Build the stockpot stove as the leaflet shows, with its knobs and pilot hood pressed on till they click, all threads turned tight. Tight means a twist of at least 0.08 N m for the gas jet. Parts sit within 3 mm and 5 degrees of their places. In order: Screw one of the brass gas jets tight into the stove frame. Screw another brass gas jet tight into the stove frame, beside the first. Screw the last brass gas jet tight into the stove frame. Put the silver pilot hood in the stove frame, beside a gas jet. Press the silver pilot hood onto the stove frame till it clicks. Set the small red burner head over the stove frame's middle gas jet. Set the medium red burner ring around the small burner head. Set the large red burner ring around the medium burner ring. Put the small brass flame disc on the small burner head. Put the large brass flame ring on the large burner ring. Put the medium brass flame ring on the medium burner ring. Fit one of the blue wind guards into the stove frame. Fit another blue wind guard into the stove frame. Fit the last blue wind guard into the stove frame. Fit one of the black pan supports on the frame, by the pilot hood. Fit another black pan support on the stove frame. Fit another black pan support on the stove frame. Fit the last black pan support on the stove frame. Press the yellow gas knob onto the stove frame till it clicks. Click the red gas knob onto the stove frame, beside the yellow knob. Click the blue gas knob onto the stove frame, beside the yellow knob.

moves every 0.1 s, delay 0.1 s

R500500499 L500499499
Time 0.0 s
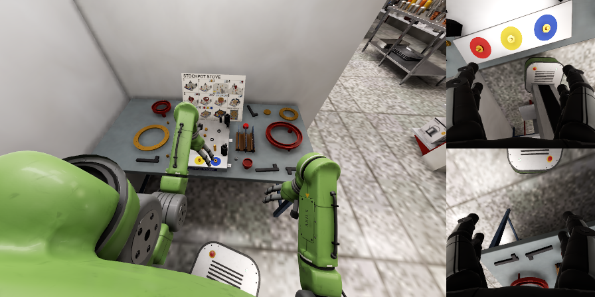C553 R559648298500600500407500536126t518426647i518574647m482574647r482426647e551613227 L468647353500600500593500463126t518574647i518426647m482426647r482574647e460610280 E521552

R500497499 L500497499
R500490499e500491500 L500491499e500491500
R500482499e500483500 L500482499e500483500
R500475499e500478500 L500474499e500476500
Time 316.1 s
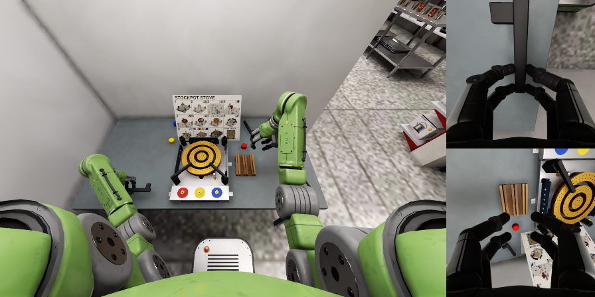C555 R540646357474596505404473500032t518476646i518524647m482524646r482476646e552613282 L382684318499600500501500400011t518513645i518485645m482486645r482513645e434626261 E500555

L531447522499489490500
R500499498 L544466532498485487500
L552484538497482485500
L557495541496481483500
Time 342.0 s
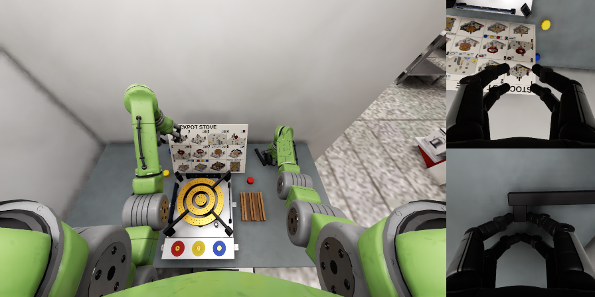C556 R573706371500600500467500594018t518483646i518516646m482507643r482493643e559624297 L442628355498596527400500493034t518525647i518475647m482475646r482525647e448610274 E500555

Rt500498500i500502500m500502500r500498500
Rt500496500i500504500m500503500r500497500
Rt500497500i500504500
Rt500500499i500504500
Ri500503500
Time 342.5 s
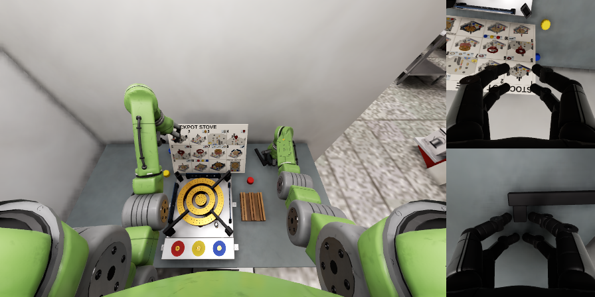C556 R573706371500600500467500594024t518479646i518519646m482510643r482490643e559624297 L442628355498596527400500493034t518525647i518475647m482475646r482525647e448610274 E500555

R500493499
R500481499t500501500
R509475495500492500500t500499501m500505501r500494501
R524478487500477499500i500499500m500508502r500492502
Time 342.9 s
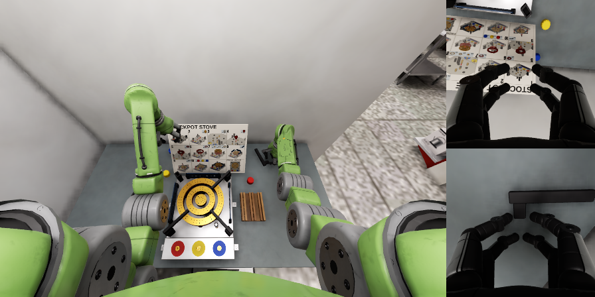C556 R573703371500600500467500594026t518481645i518522646m482511643r482490643e559625296 L442628355498596527400500493034t518525647i518475647m482475646r482525647e448610273 E500555

R539483480500462500500t500498501m500509503r500491503
R549486476499453500500
R554488475499449500500m500504501r500496501
R553489474500448500500i500500501m500502501
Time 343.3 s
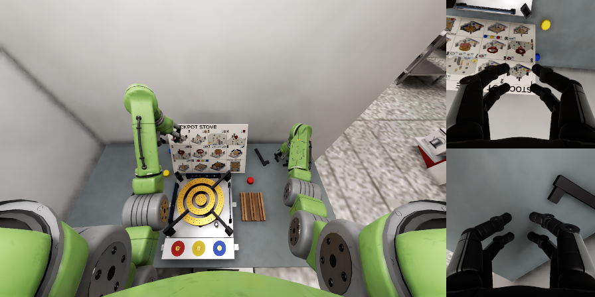C555 R588695365500600500428499569026t518479646i518521646m482519646r482481646e564626291 L442628355498596527400500493034t518525647i518475647m482475646r482525647e448610274 E500555

R547490477500454499500
R537492482500464499500
R522494488499476499500m500501500r500499501
R509497494
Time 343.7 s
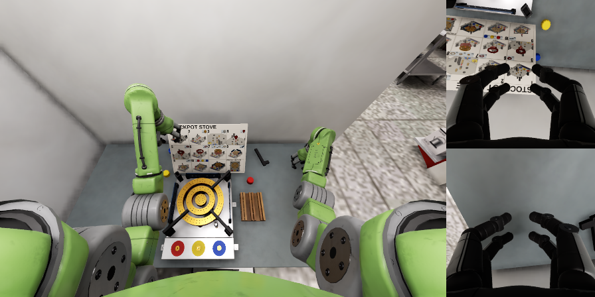C555 R607691356500600501401500513027t518479646i518522647m482521647r482479646e571625287 L442628355498596527400500493034t518525647i518475647m482475646r482525647e448610274 E500555

R501498498500497499500
R499499500
R499499500500500500500
hold
